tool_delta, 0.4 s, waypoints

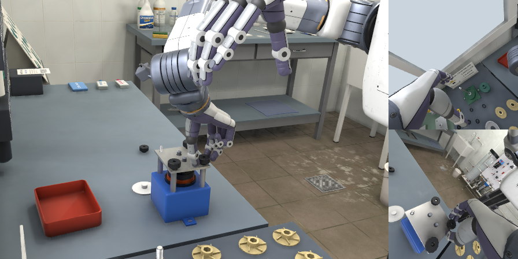R 42 366 749, 0 100 0, 67 0 75, 29, tips 15 25 124, 23 69 125, 6 69 125, -10 40 66, -21 39 60. L 64 115 475, 0 100 0, 92 0 39, 96, tips 15 12 123, 21 -106 124, 4 -106 125, -13 -107 122, -28 -104 102. Base. Camera 505, 2 38 92, 100 -6 0

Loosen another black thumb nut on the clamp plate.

R501501500501500607501t500500500i500500500m500500500r500500500l500500499 L500500500 B500500500
